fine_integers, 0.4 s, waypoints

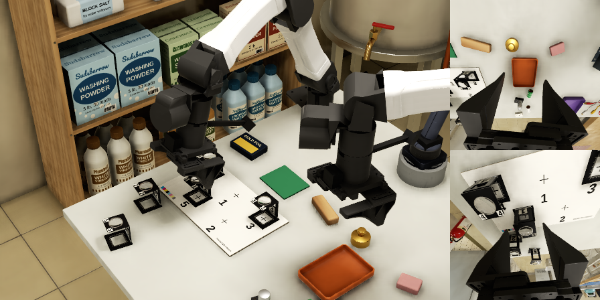R 449 -157 60, 24 4 -97, -17 98 0, 66. L 261 143 136, 3 4 -100, 3 100 4, 75. Camera 929 887 1057, -36 -69 -63, -88 47 -1
44859,-15732,6001,-2522,28889,250,6608,26090,14287,13630,493,31106,564,7500

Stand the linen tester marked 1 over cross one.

44898,-15715,1721,-2518,28856,263,5507,26086,14269,13635,504,31100,551,7500
